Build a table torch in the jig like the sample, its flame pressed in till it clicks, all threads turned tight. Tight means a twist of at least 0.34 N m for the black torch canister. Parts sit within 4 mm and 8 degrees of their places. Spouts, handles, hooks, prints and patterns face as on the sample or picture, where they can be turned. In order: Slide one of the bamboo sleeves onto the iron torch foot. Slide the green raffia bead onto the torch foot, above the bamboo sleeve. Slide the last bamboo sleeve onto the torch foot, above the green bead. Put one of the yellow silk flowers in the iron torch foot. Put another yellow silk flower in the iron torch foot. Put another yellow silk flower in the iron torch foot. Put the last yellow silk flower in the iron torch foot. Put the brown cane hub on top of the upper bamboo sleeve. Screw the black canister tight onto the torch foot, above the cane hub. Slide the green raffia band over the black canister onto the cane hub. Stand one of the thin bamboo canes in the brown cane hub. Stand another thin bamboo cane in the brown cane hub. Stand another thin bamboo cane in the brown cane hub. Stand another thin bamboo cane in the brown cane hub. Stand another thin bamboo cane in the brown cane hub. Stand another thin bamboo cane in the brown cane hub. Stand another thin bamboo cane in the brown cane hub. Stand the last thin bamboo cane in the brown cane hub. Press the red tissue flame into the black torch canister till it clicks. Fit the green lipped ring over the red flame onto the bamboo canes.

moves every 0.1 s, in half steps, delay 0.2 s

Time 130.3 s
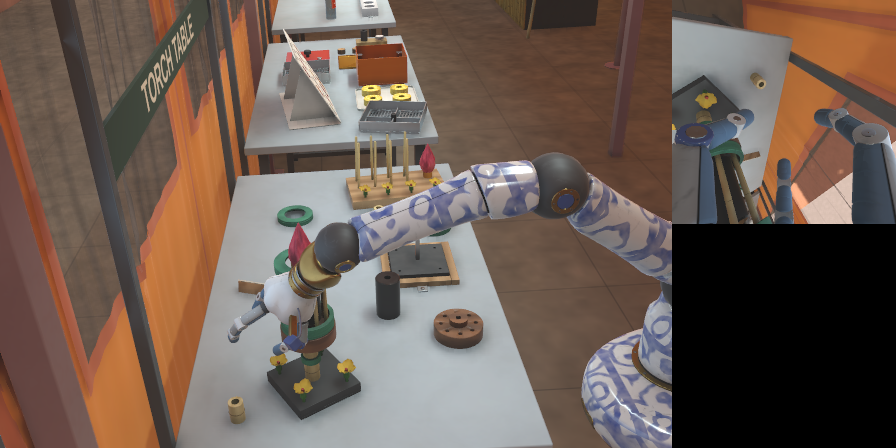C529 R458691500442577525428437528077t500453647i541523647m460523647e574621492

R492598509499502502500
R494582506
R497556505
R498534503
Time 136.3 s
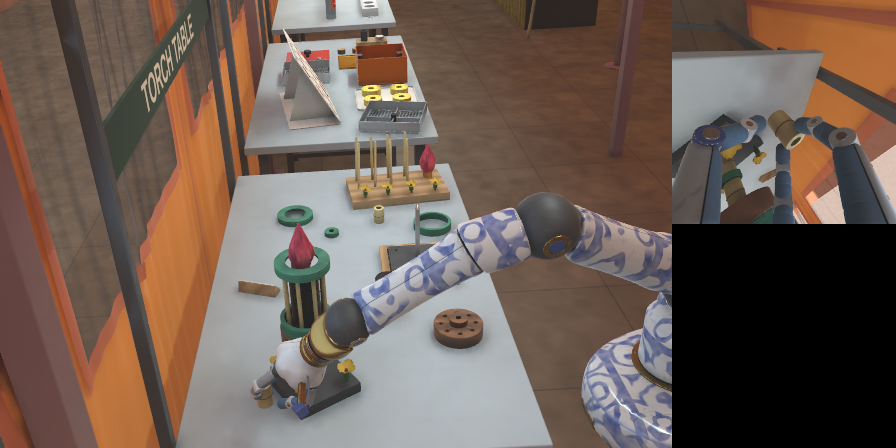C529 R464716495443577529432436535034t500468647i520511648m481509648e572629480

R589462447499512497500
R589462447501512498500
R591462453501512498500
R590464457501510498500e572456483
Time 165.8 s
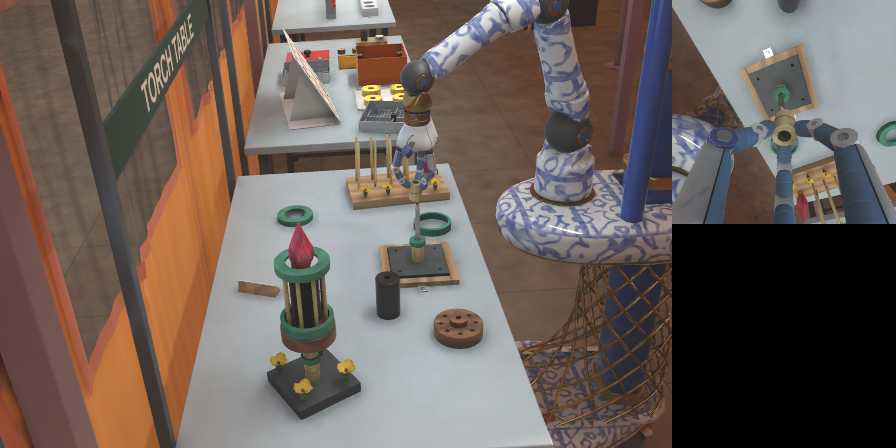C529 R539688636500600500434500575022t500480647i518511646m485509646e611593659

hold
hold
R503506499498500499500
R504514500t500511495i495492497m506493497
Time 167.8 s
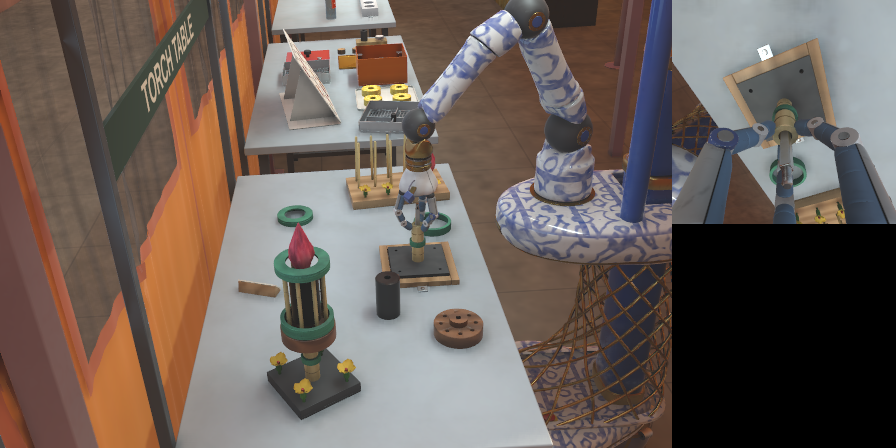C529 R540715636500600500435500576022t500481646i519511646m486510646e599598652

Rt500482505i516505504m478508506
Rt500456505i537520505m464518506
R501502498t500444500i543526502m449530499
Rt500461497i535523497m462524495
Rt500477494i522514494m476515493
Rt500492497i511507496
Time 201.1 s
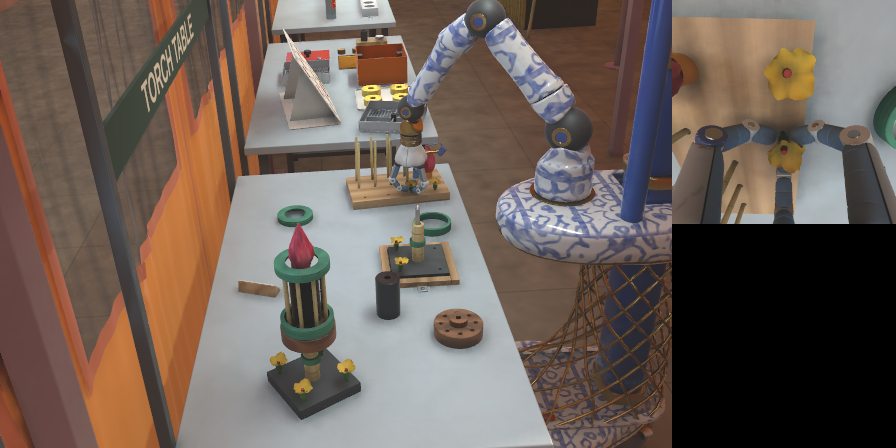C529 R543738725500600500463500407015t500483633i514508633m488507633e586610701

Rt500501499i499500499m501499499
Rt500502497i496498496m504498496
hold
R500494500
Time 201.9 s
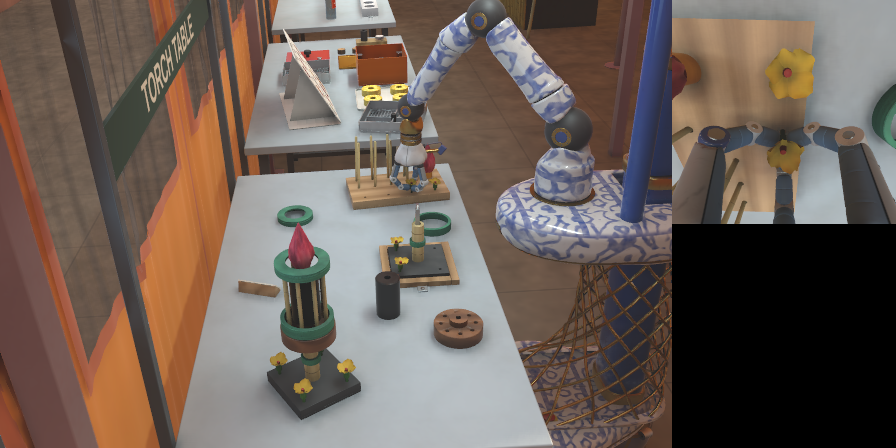C529 R543737725500600500463500407008t500486632i511506632m491505632e587610700

R505454470500482500500
R506466445501470498500
R509482418501458498500
R508492399499446497500
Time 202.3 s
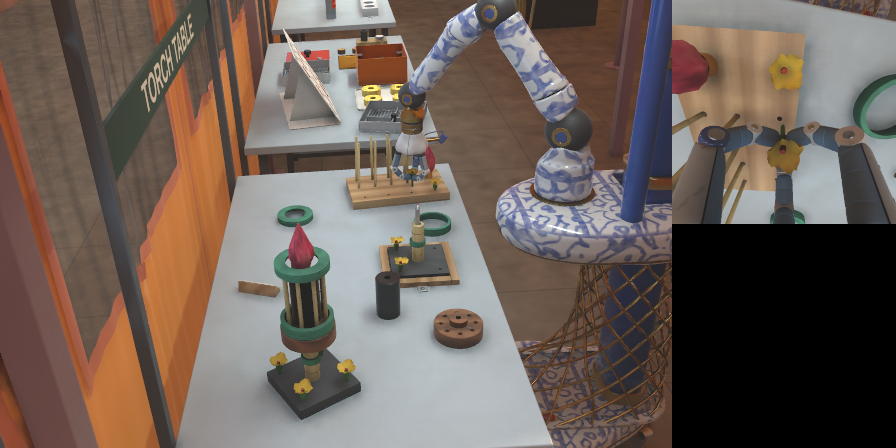C529 R543728723499600500468500405008t500486632i511506632m491505632e592604697

R508496392498442499500
R509496390500440500500
R510496389500440500500
R510494389498440499500
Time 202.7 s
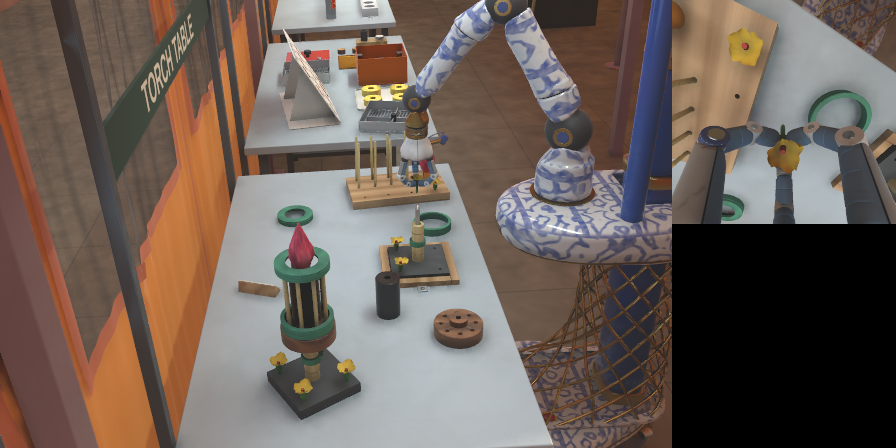C529 R545725703500600500504500400008t500486632i511506632m491505632e596600689

R509494390498440499500
R509496390498440499500
R509496390498442499500
R509496395498444499500
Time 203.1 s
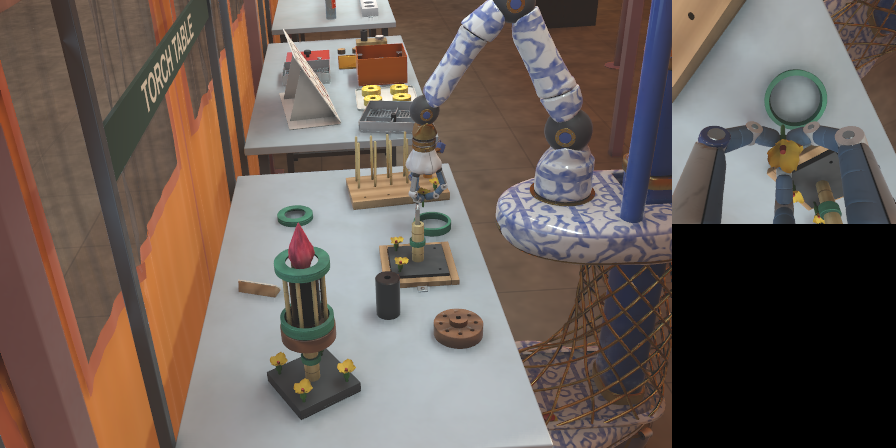C529 R548724680500600501546501411008t500486632i511506632m491505632e599597681

R509496406500450500500
R507498424500460500500
R504502444498470499500
R502514459498478499500
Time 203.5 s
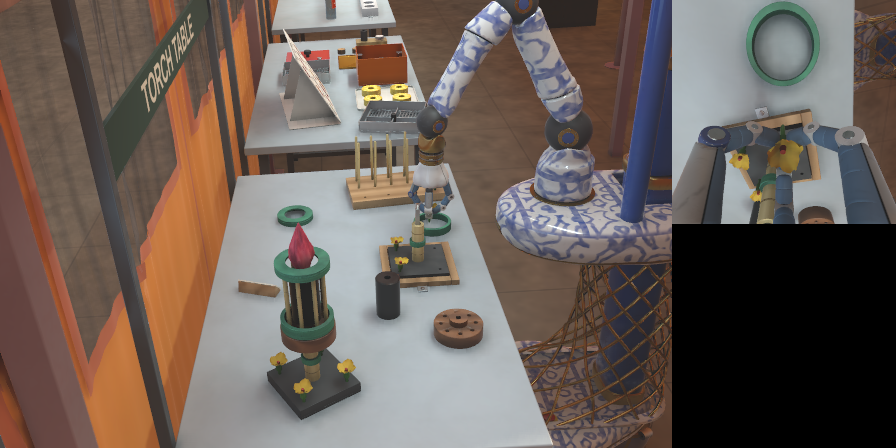C529 R550723658500600501577501437008t500486632i511506632m491505632e599596675

R501532472498484499500
R501540479498490499500
R500532488499494502500
R500518496
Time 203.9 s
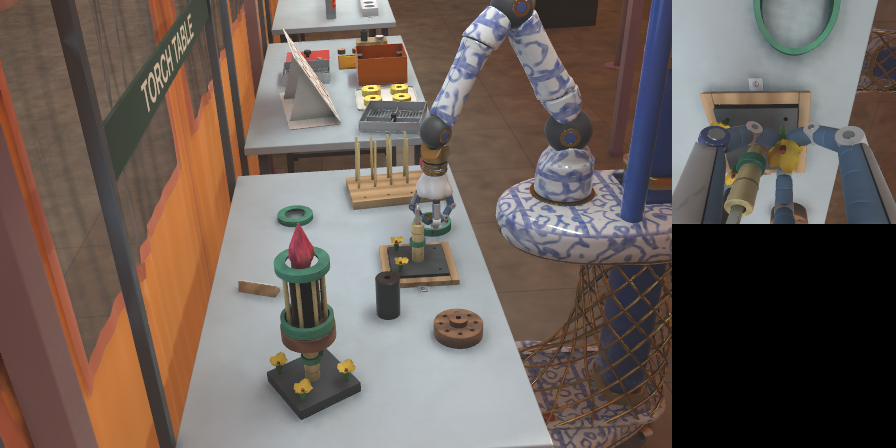C529 R551726649500600500588500452008t500486632i511506632m491505632e594598673

R501508498500498500500
hold
hold
hold
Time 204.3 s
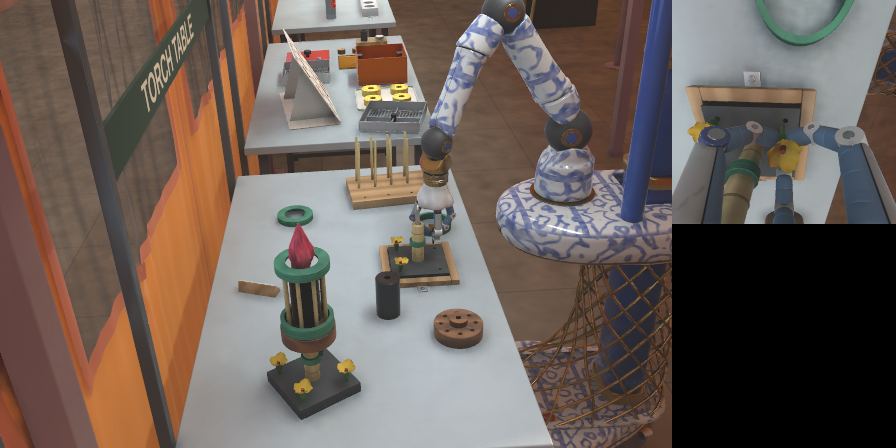C529 R551731647500600500589500455008t500486632i511506632m491505632e590601671

R503502502
R508506503
R506508501
R502508501
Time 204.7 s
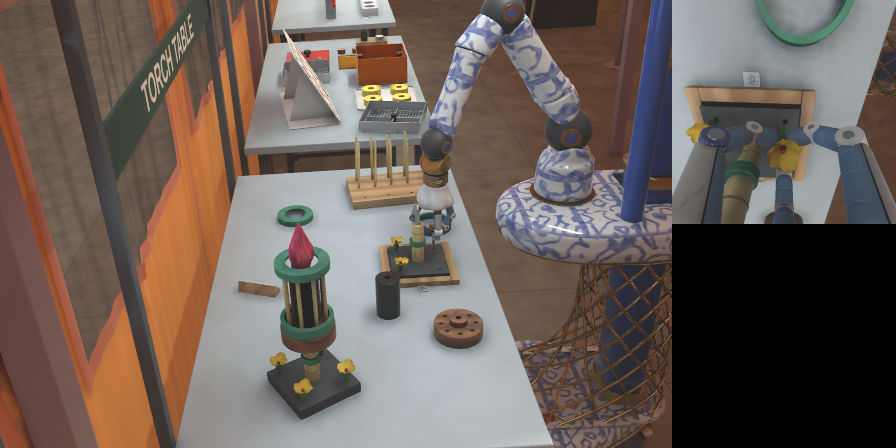C529 R551731647500600500589500455008t500486632i511506632m491505632e590601672

R499508502
R500508500
R501506498
R499506497
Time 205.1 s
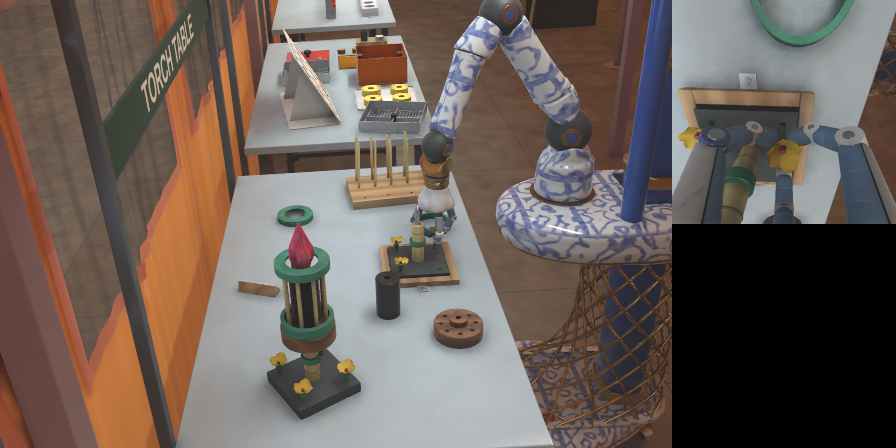C529 R552733648500600500589500455008t500486632i511506632m491505632e589601671

R500506496
R500506496
R500506500
R499508502
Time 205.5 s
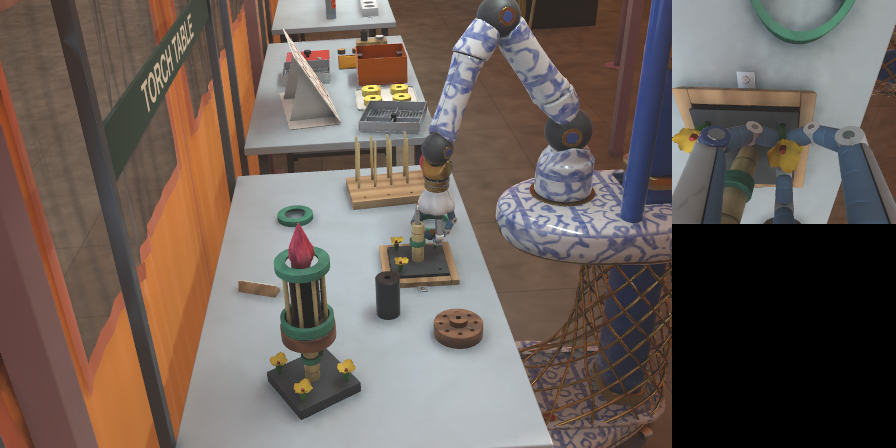C529 R552735647500600500589500455008t500486632i511506632m491505632e588602671

hold
hold
hold
R502504501
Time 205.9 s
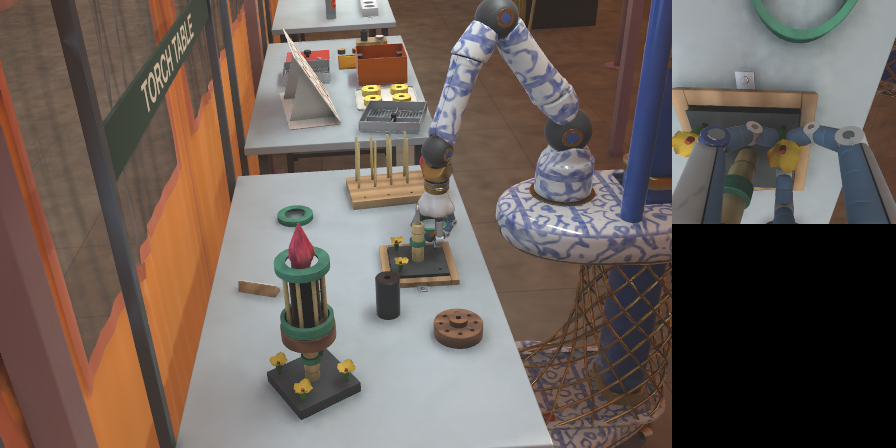C529 R552736647500600500589500455008t500486632i511506632m491505632e587603670

R499510502
R499512502500502500500
R499510502i498497498
hold
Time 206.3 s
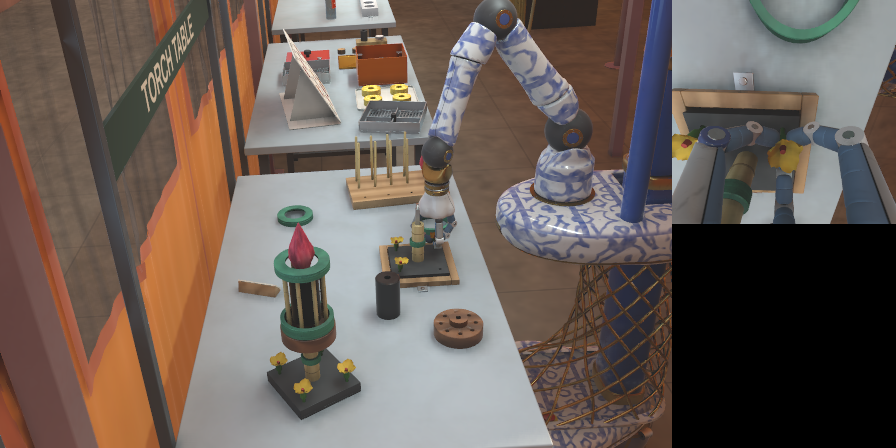C529 R552737647500600500589500454008t500486632i511506632m491505632e586603670

hold
hold
Rt500501499i498499499m501499499
R500500500t500500499i499500500m500500501
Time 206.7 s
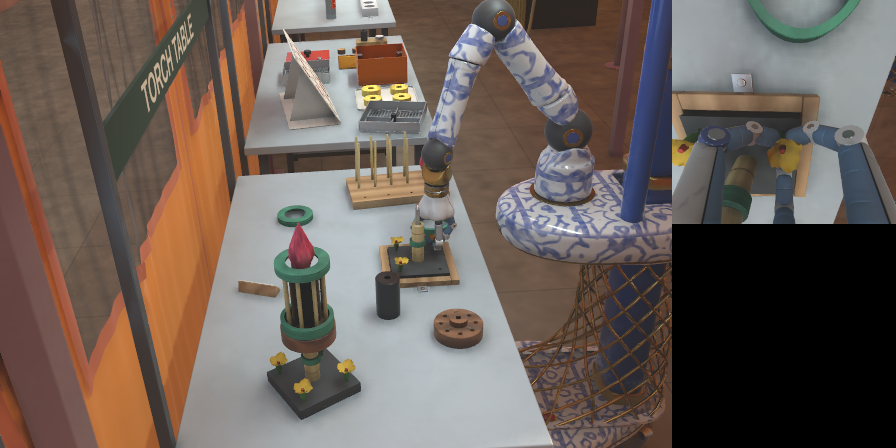C529 R552738647500600500589500454008t500486632i511505632m492505632e585604670

Rt500499500i501501500m499500500
Rt500498500i502501500m498501500
Rt500498500i502501499m498501499
Rt500497500i503501500m497502500
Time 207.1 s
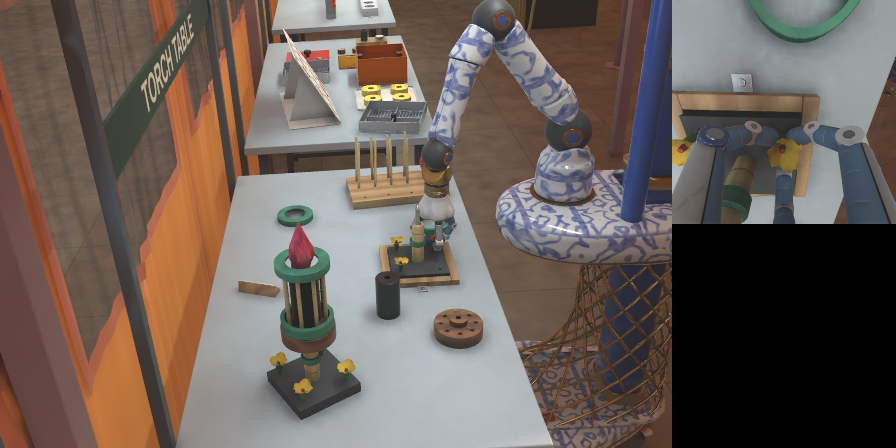C529 R552738647500600500589500454010t500485632i512506632m491506632e585604670

Rt500492500i507505500m491505500
Rt500487501i512508501m486508501
Rt500485504i515510504m483509504
Rm487507504
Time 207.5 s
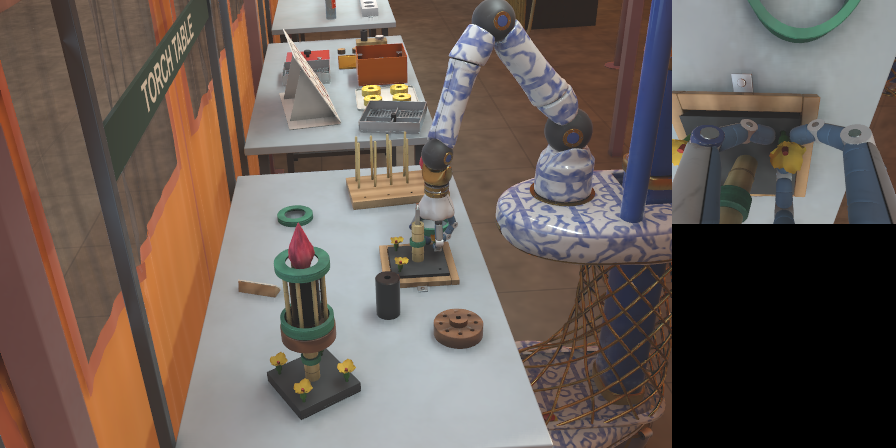C529 R552738647500600500589500454022t500479632i517508632m485509632e585604670

Rt500494502
hold
hold
hold
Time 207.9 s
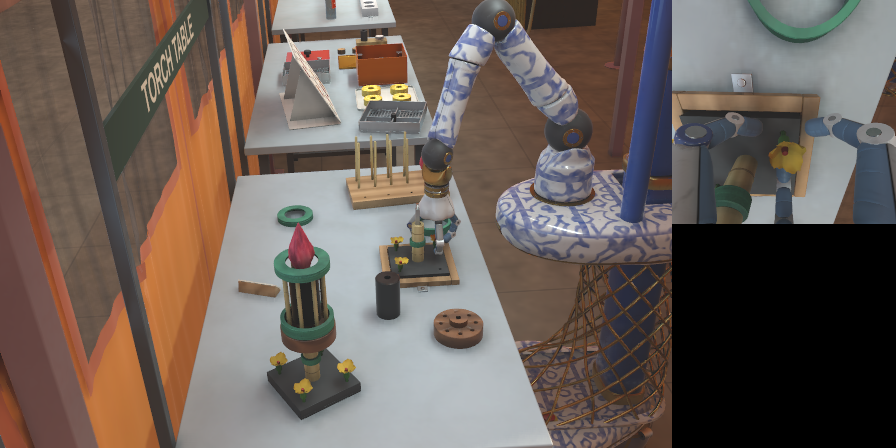C529 R552738647500600500589500454052t500465636i530517636m470517636e585604670

R500494500
R500486500
R502470501
R501448503
R502440513500510500500
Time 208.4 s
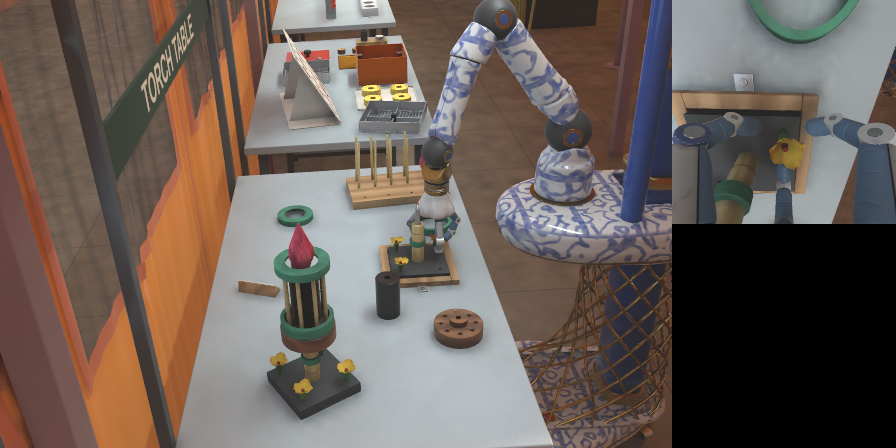C529 R552736647500600500589500454053t500465636i530517636m470517636e586603670

R505444526500526500500
R509460546500542500500
R514478565498558499500
R518494577498570499500
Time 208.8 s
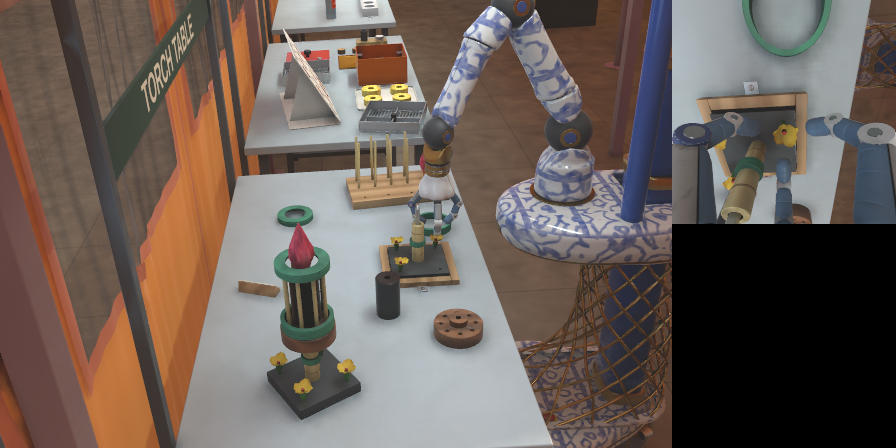C529 R552725651499600500582501443053t500465636i530517636m470517636e596598673

R518500582500576500500
R522502582500576500500
R525502581500576500500
R529502582500576500500
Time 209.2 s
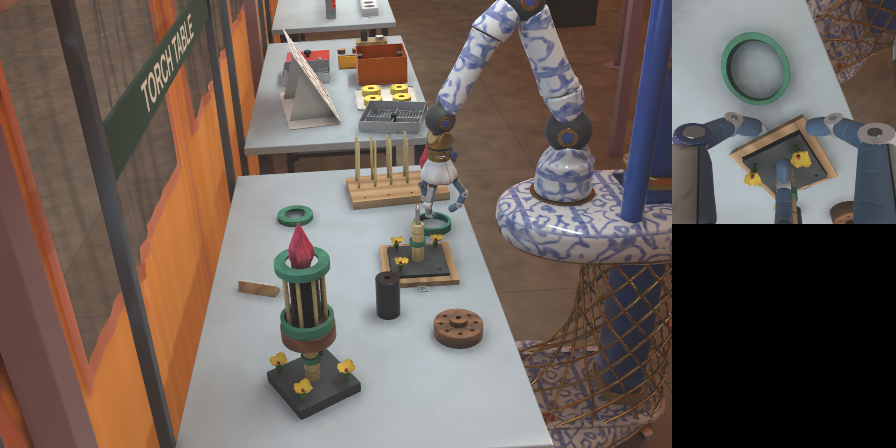C529 R555723667500600500544500410053t500465636i530517636m470517636e603595676

R531502583501576498500
R531502583501578498500
R530504580500576500500
R528502581500576500500
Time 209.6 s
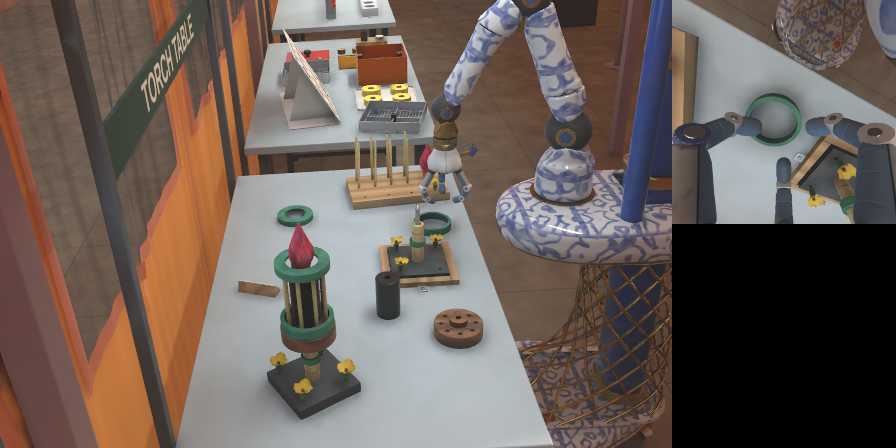C529 R561724684500600499489499401053t500465636i530517636m470517636e607593679

R526502582502576501500
R518502584503576499500
R509502584501576498500
R493502583500574500500
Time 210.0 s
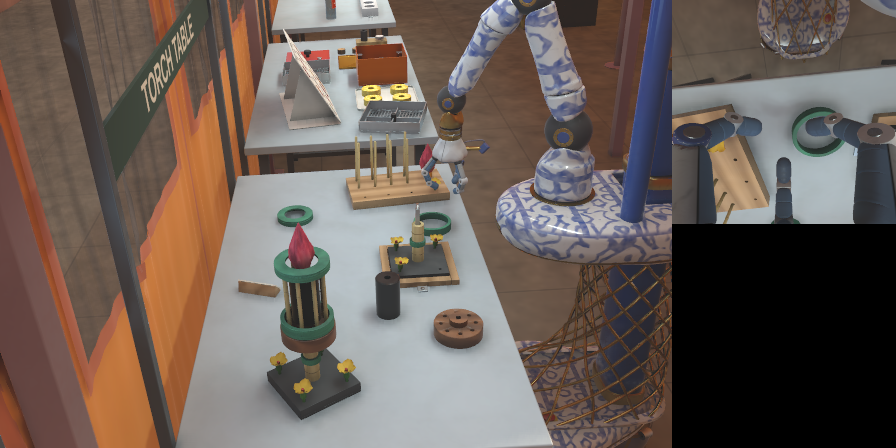C529 R567724702499600500438499422053t500465636i530517636m470517636e609593683

R480502582500572500500
R473504573500564500500
R472506560502550501500e462520516
R476506542502536501500
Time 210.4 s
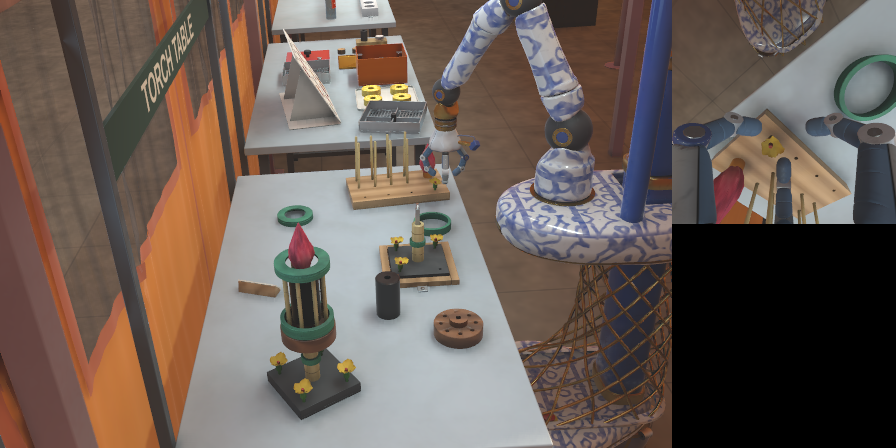C529 R564725719500600499407500465053t500465636i530517636m470517636e604596689

R484506525503522499500
R492506514502512501500
hold
R499500502
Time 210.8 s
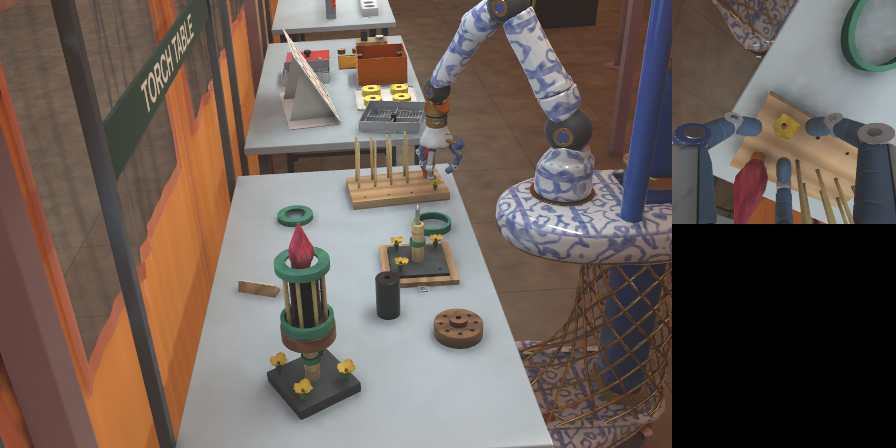C529 R560726727500600500401500487053t500465636i530517636m470517636e598600691

hold
hold
R500506500t500503498i499500500m501500500
R500514500t500505498i496498499m504498499
R500528500t500502497i498499497m502499497
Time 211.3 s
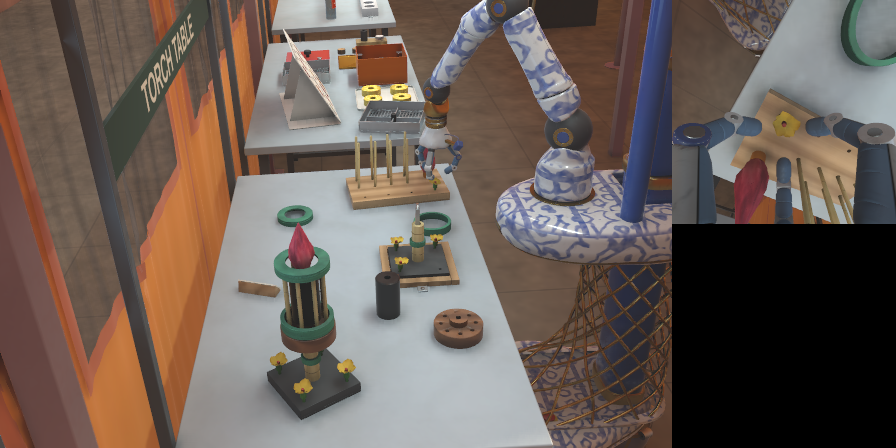C529 R560727727499600500401499488053t500465636i530517636m470517636e597600692

R500536500t500500499i498499499m502499499
R499540497t500501499i497498499m503498499
R498536499t500502500
R500528500
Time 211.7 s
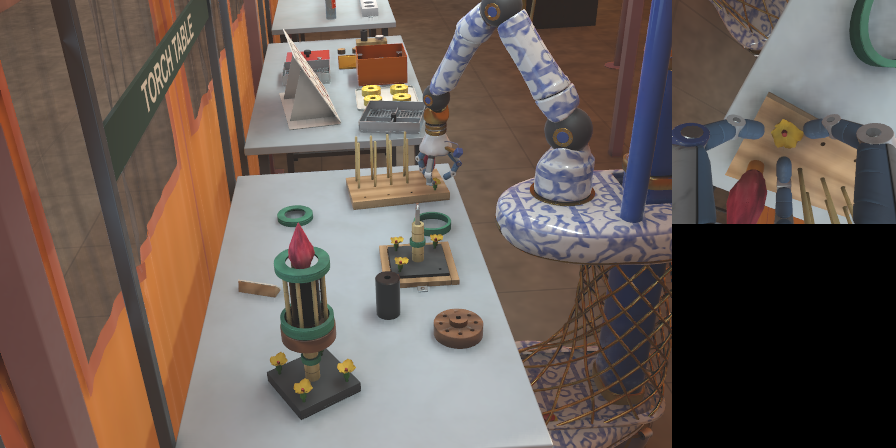C529 R560733728500600500401500488047t500468633i527516634m472516634e594602694

R500518500t500498501i502501499m498501499
R500508500500500500500t500498500
hold
Rm499501499
